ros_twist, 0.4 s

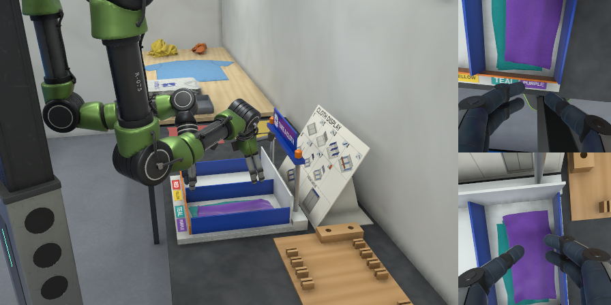R 510 -116 167, 19 -12 -97, -47 -88 2, 25, tips 0 -22 145, 12 21 147, -12 21 147. L 333 -29 167, 1 2 -100, -46 -89 -2, 25, tips 0 21 145, 12 -21 147, -12 -20 147. Base. Camera -298 -1047 795, 55 73 -41, 79 -61 -2

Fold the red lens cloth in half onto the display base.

right_twist: {linear: {x: -0.001, y: -0.004, z: 0.000}, angular: {x: 0.00, y: 0.00, z: 0.00}}
right_gripper: {position: 0.026}
right_thumb: {thumb_x: 0.000, thumb_y: 0.000, thumb_z: 0.000}
right_index: {index_x: 0.000, index_y: 0.000, index_z: 0.000}
right_middle: {middle_x: 0.000, middle_y: 0.000, middle_z: 0.000}
left_twist: {linear: {x: -0.002, y: -0.003, z: 0.000}, angular: {x: 0.00, y: 0.00, z: 0.00}}
left_gripper: {position: 0.025}
left_thumb: {thumb_x: 0.000, thumb_y: 0.000, thumb_z: 0.000}
left_index: {index_x: 0.000, index_y: 0.000, index_z: 0.000}
left_middle: {middle_x: 0.000, middle_y: 0.000, middle_z: 0.000}
cmd_vel: {linear: {x: 0.022, y: 0.042}, angular: {z: 0.000}}
